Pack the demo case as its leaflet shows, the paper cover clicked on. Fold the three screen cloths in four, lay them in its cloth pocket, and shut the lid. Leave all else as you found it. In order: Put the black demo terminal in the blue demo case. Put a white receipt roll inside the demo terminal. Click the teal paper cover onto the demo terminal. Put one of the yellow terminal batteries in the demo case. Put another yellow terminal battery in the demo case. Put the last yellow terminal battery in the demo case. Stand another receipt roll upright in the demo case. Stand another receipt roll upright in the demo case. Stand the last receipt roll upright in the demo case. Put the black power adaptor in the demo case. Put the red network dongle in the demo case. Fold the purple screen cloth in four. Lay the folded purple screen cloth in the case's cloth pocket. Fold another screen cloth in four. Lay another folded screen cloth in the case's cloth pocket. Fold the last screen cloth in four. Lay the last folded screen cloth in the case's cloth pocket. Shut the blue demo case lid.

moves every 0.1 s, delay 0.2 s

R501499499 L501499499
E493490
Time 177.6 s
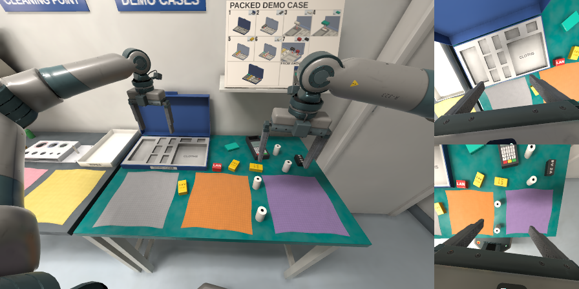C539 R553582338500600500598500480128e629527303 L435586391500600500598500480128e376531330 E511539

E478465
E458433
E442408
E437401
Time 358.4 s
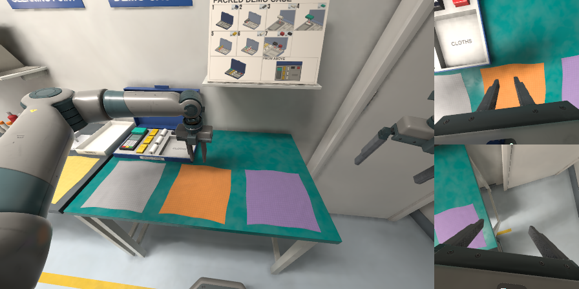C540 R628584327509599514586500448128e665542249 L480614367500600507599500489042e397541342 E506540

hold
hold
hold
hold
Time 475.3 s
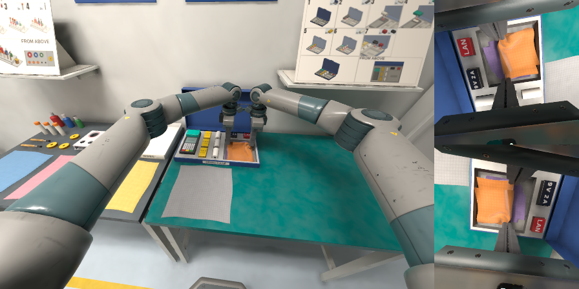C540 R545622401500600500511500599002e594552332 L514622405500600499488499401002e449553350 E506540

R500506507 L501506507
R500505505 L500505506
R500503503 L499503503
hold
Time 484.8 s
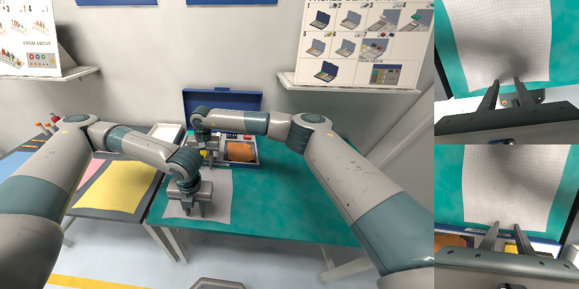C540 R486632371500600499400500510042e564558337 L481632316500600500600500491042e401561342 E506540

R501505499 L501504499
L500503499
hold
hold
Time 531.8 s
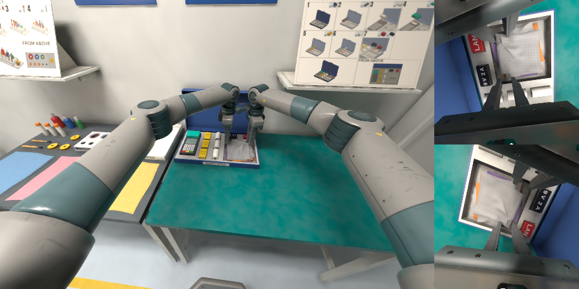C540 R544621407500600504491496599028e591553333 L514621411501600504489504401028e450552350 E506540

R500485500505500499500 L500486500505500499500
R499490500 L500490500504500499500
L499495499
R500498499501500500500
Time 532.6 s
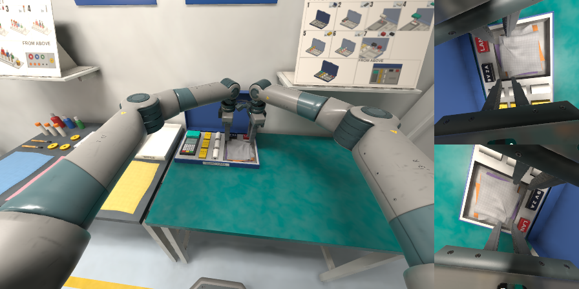C540 R544617408501599511491490599028e594550332 L514617411502599510489510401028e446548350 E506540

hold
hold
R500499499
hold
hold
R500499499
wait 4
R500495486498501500500 L497492490501495498512
R501492472496502500500 L495485482502490496500
R501489463495502501500 L492480476504487494500
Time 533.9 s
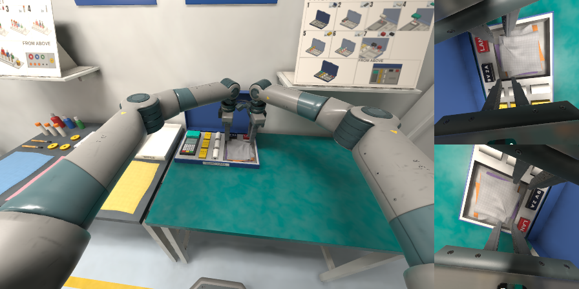C540 R544617407501599510491490599028e595550331 L514617411502599510489510401028e445548350 E506540

R501489461494502501500 L493479474504487494500
R502489462494503501500 L493479477503486494500
R504490463494503501516 L493478481502486494540
R505491466 L493476486503485493540
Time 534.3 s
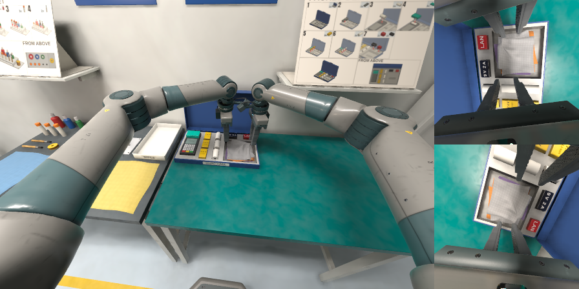C540 R545614395501600505493496600028e603548329 L512610403507599516505515401040e432545350 E506540

R507492468497502500500 L494475489503485493520e479488496
R508492470499502500500 L494473492503484493500
R510492471499503500500 L494472495503484493500
R511492472 L495472498503484493500
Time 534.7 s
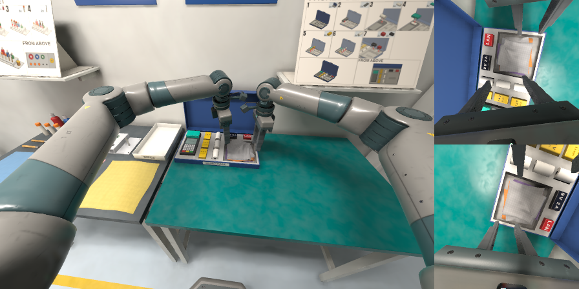C540 R547611383500600501497499600044e611547325 L509602398511597522525518405090e423540348 E506540

R510492472499502500500 L495472499504484493500
R510492473499502500500 L494471500504484493500
R511492473499503500500 L494471499504484493500
R511492473 L494471500504484493500
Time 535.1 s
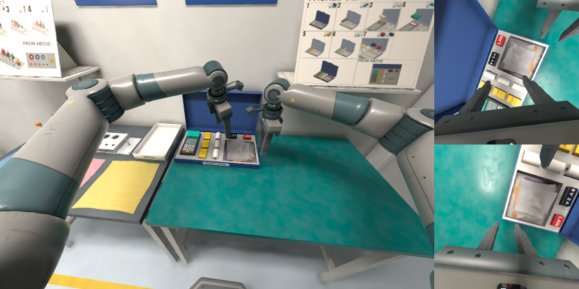C540 R551608373500600500500500600044e619546320 L507592398515595529546519413090e418536347 E506540

R511493473500502500500e516495488 L494471501504484493500
R511493474500502500500 L495471505504484493500
R510494475500502500500 L495472509504484493522e500488498
R510494476499502500500 L497471517504483493500e502487498
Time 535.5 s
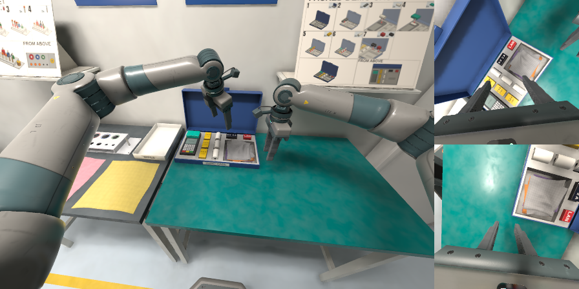C540 R555605364500600501503499600044e626544315 L505581399516591537564518426090e415532346 E506540

R511495477 L498472524504483492500
R511495478499501500500 L500473532505482492500
R511496479500501500500 L500472537505482492500
R511496479500501500500 L501472540505481492500
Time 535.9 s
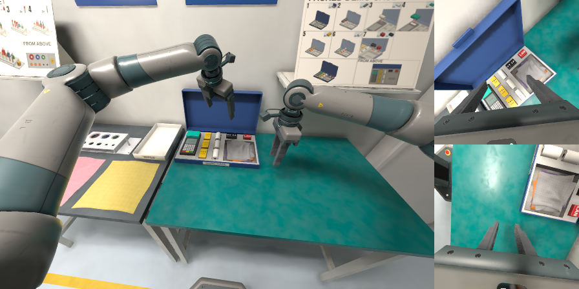C540 R559604356500600500505500600044e632543310 L504572406516588545580515442112e416528345 E506540

R512496479 L501472541505481492500
R511496479499501500500 L502472541506481492500
R511496480499502500500 L501471541506482492500e529489502
R511496480 L501471541506482492500
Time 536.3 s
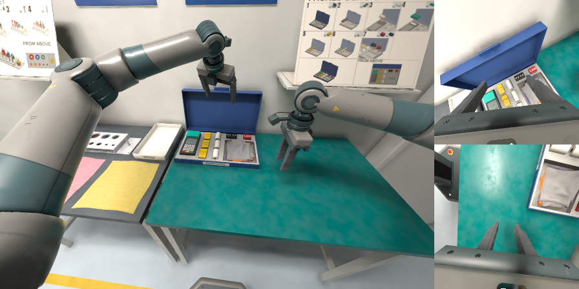C540 R564603347500600500506500600044e637543305 L505561423512583554594508467112e424525346 E506540

R510496481 L500473539506483493500
R507497486 L500482526504488495500
L499490512
hold
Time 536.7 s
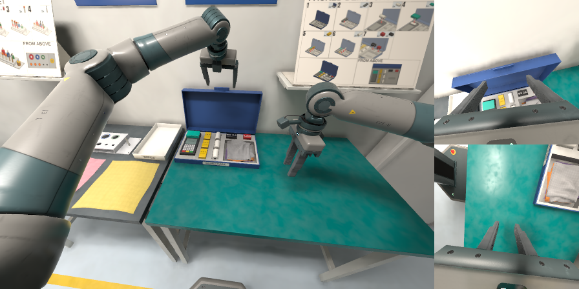C540 R567602342500600500508500600044e641543300 L505552435508580560599501485112e434521346 E506540

hold
L499499499501500500500
hold
hold
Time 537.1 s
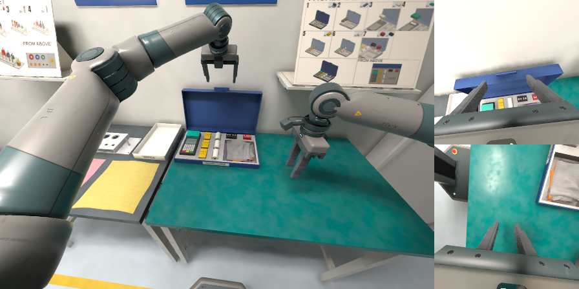C540 R568602341500600500508500600044e641543300 L505551437507579561599500488112e435521346 E506540

hold
hold
hold
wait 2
L499505506499500500486
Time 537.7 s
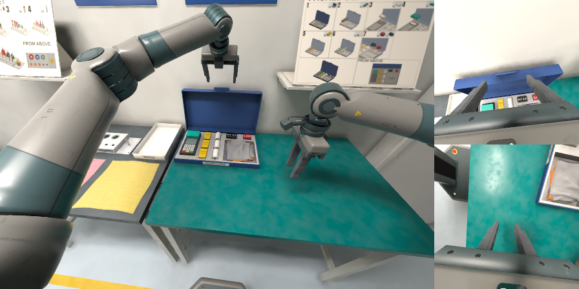C540 R568602341500600500508500600044e641543300 L506551437507579561599500488112e435521346 E506540

L500512513498500500500
L501517518497500500500
L501518518496500500500
L500518518496500501500
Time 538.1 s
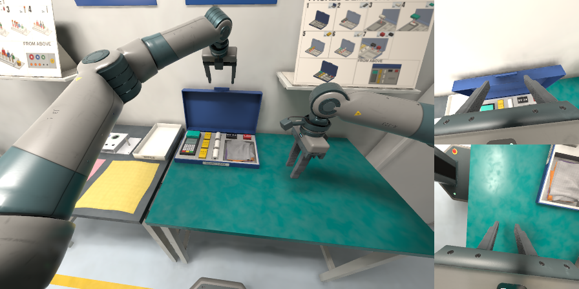C540 R568602341500600500508500600044e641543300 L506555441507580559599500488098e439523347 E506540

L500516517497500501500
L500511511
hold
hold
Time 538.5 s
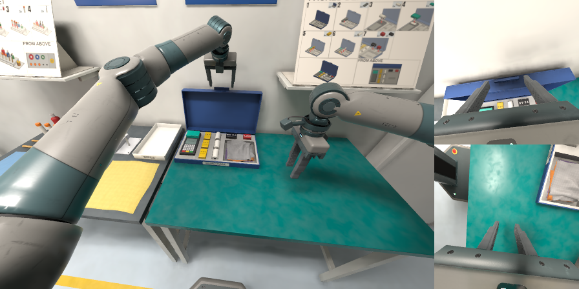C540 R568602341500600500508500600044e641543300 L506561448506583556599500488098e448526347 E506540

hold
hold
hold
hold
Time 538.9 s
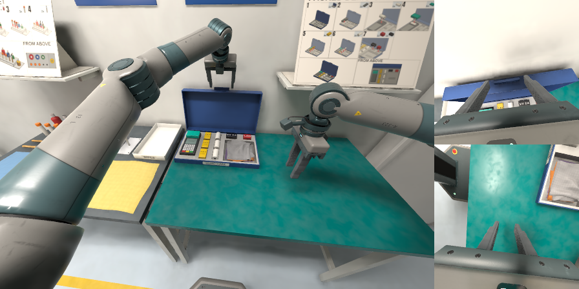C540 R568602341500600500508500600044e641542300 L506561448506583556599500488098e448526347 E506540

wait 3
L498502501500500500495
L499505504
L500508505
L500508505
L500507504
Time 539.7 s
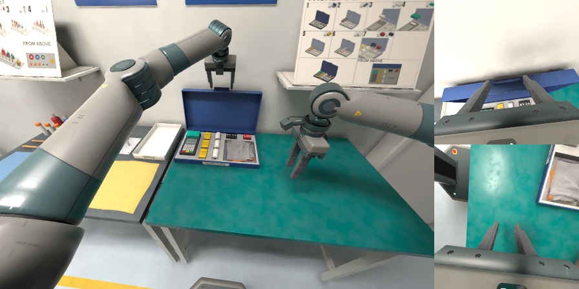C540 R568602341500600500508500600044e641543300 L506563450506583556599501488093e449527348 E506540

L499505502
L499503501
hold
hold
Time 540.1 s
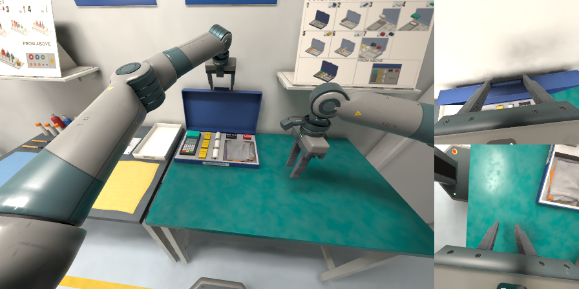C540 R568602341500600500508500600044e641543300 L507565451506583556599501488093e451529348 E506540

hold
L498500499500500500495
hold
L498500499500500500495
hold
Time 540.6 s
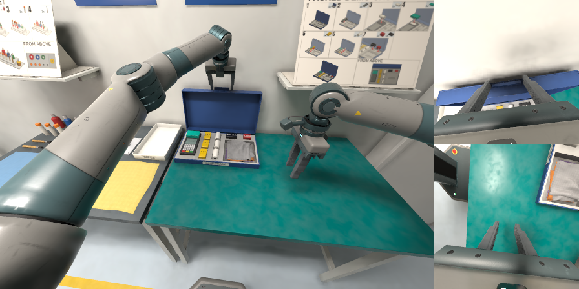C540 R568602341500600500508500600044e641543300 L507565451507583556599500488088e451529348 E506540

L498500499500500500495
hold
L499500498500500500495
hold
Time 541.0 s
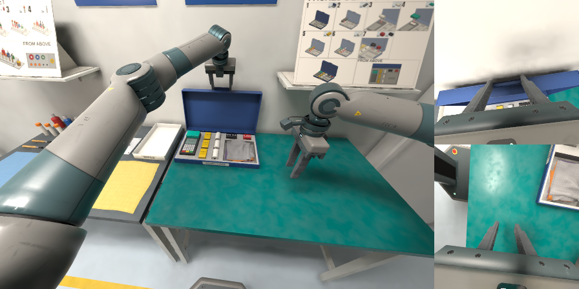C540 R568602341500600500508500600044e641543300 L507565451507583556599500488080e451529348 E506540

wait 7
L499499496501500500500
L498499494
L498498490502500500500
L497497486502500500500e483498501
L497497481502500500500
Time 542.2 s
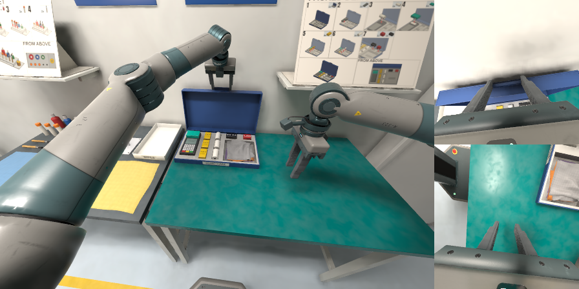C540 R568602341500600500508500600044e641543299 L507565450507582557599500488080e447529348 E506540

L496497478502500500500
L496497476503500499500
L496498474503501499500
L496499473503501499500
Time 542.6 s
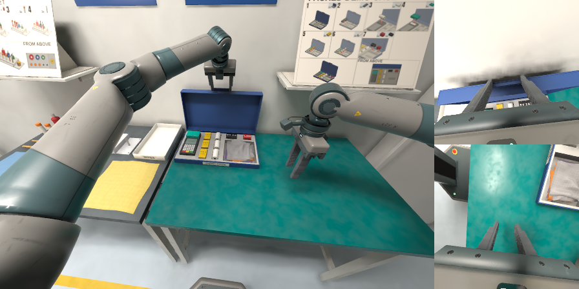C540 R568602341500600500508500600044e641543300 L506564443506579561599500489080e437528348 E506540

L496500472503501500500
L496501472503501500500
L496502471503501500500e479500497
L496503472503501500500e481500497
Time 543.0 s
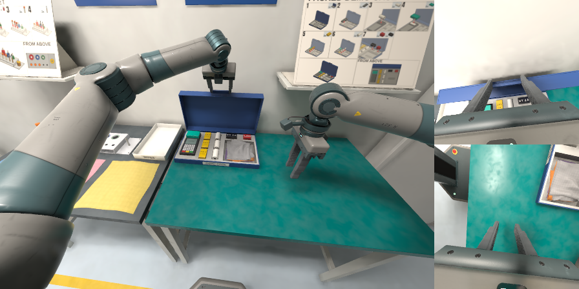C540 R568602341500600500508500600044e641543300 L505564435507576565599500489080e427529347 E506540

L496504472503501500500e482501497
L496505473503501500500
L496506473503501500500
L496507473503501500500
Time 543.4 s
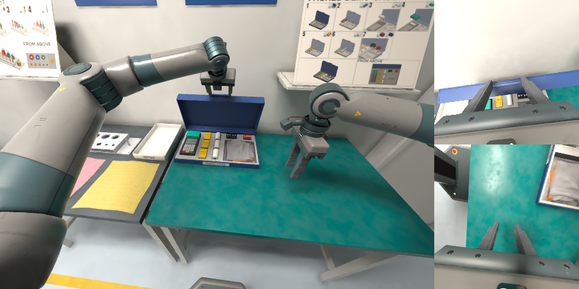C540 R568602341500600500508500600044e641543300 L504566425507572569599500489080e420529346 E506540

L496508473503501500500
L496509473503501500500
L496509474503501500500
L496510475503501500500e489505498
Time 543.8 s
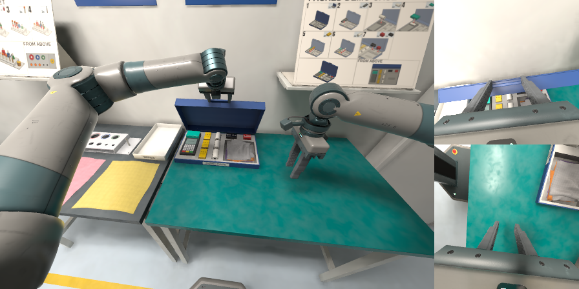C540 R568602341500600500508500600044e641543300 L503568416508568573599500489080e415531345 E506540

R499499499 L496510477503501500500
L496510478503501500500
L496510481503501500500
L497508484502501500500
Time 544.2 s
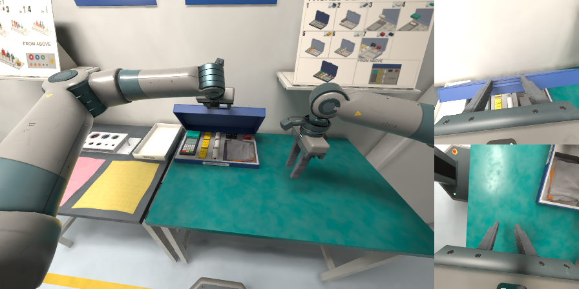C540 R568602341500600500508500600044e641543300 L502572407508564577599500489080e411533345 E506540

L497506487501501500500
L497503492
L498501495500501500500
hold
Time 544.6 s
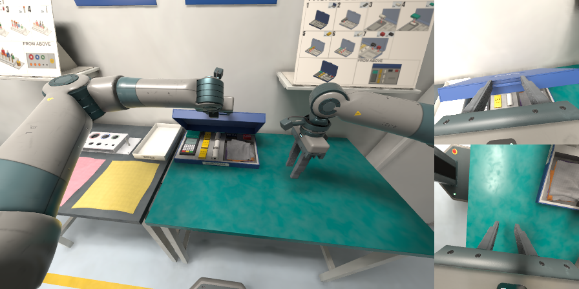C540 R568602341500600500508500600044e641543300 L501575402508561579599500489080e410535345 E506540

hold
hold
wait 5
L498500496500501500500
L497503494501501500500
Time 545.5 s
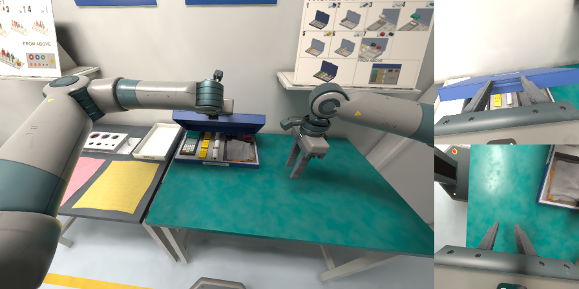C540 R568602341500600500508500600044e641543300 L501576401509561579599500489080e410535345 E506540

L497506490502501500500
L497508487502501500500
L496511484503501500500e497507500
L496514482503501500500e496507500
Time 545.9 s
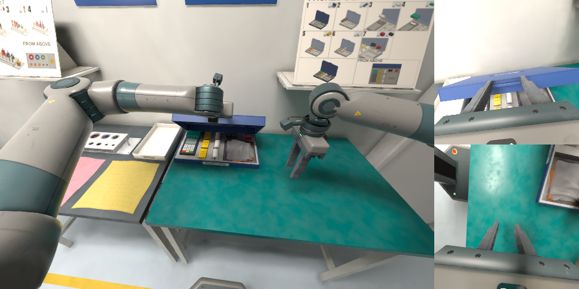C540 R568602341500600500508500600044e641543300 L501578399509559580599500489080e410537345 E506540

L496516481504501499500e498511500
L496517480504501499500e499515501
L496519480504501499500
L496519481503501499500
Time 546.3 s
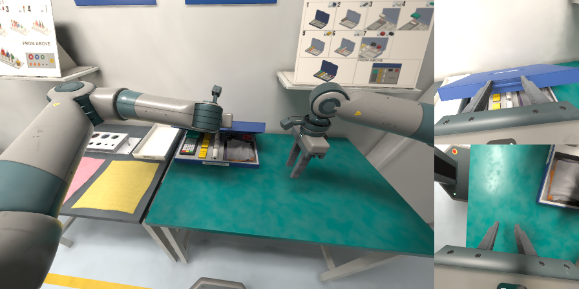C540 R568601341500600500508500600044e641542300 L500583392509554584599500489080e410540346 E506540

L496521482503501499500
L496521483504501499500
L496522483505501499500
L496522484505500500500e505518502
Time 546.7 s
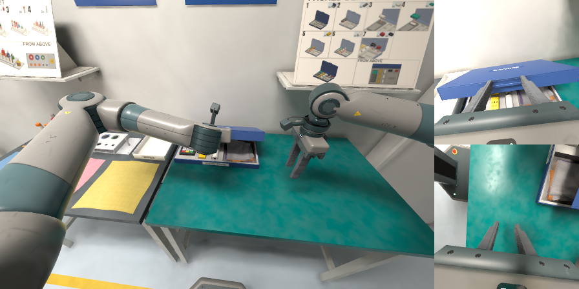C540 R568602341500600500508500600044e641543300 L499592386510550586599500489080e410548346 E506540

L496521486504500500500
L497521487504500500500
L497521488504501500500
L497521489504501500500
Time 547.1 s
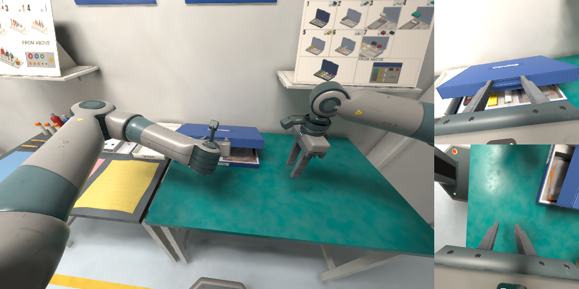C540 R568601341500600500508500600044e641542300 L499599381510545589599500489080e413553347 E506540

L497521490504501500500
L497520491503500500500e503518499
L497519492503500500500e501516499
L497517493503500500500e502513499
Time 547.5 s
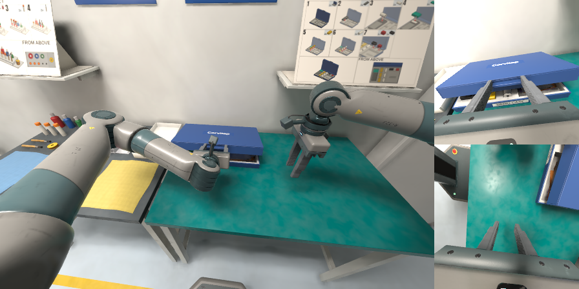C540 R568601341500600500508500600044e641542300 L499607378510540591599500489080e415562347 E506540

L497516494503501500500
L497514495
L497513495500501500500
L497511496500501500500
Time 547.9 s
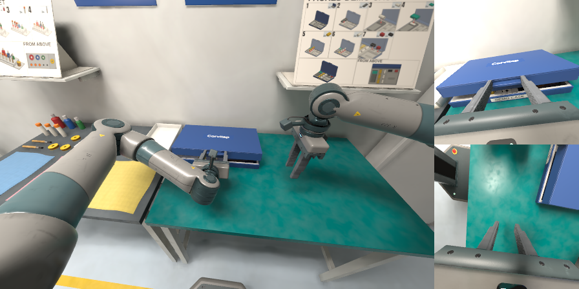C540 R568602341500600500508500600044e641543300 L498614377510535593599500489080e416568347 E506540

L498510497500501500500
L498508497500501500500
L498506498
L498505498500501500500
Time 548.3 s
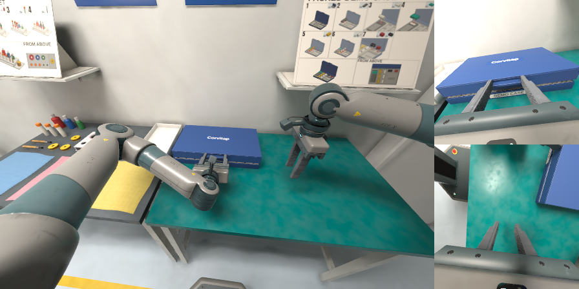C540 R568602341500600500508500600044e641543300 L498617376510534593599500489080e417572346 E506540

hold
hold
hold
hold
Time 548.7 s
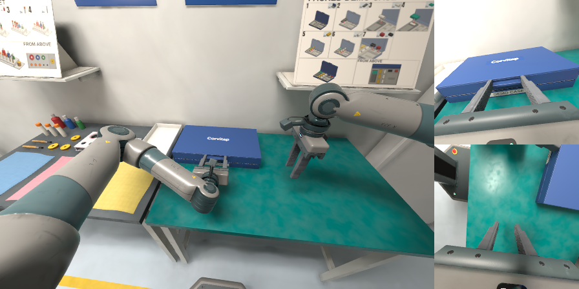C540 R568602341500600500508500600044e641543300 L498619376510533594599500489080e417573346 E506540

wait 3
L498500499
hold
L498501499
L498502499
L498503499
L498503499
L498503499
hold
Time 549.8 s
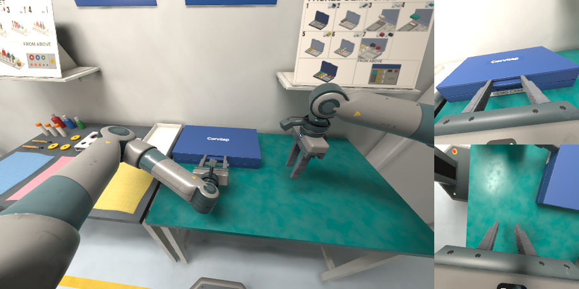C540 R568602341500600500508500600044e641543300 L498619376510533594599500489080e417574346 E506540

hold
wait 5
L498502499499501500520
hold
L498500500499501500500
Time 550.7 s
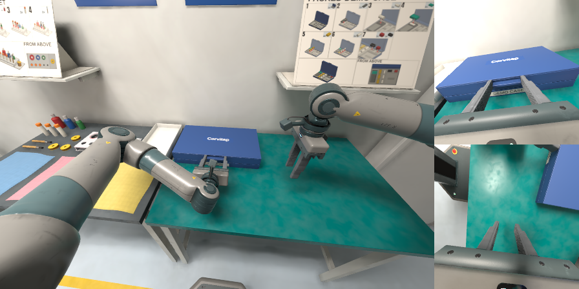C540 R568602341500600500508500600044e641543300 L498620375510533594599500489095e417574346 E506540

hold
hold
L500498499e502496501
L500497497499500500500
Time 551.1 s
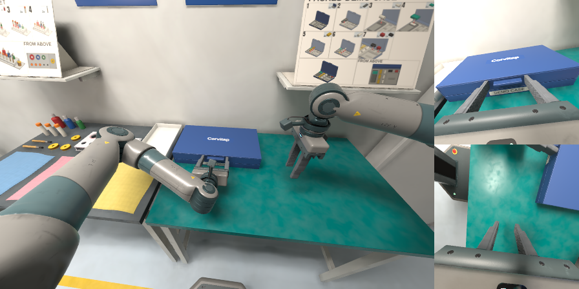C540 R568602341500600500508500600044e641543300 L498620376511534593599500488100e416573346 E506540

L499496491498500500500
L498494485496500501500
L497492482495500501500
L498489483493500501500
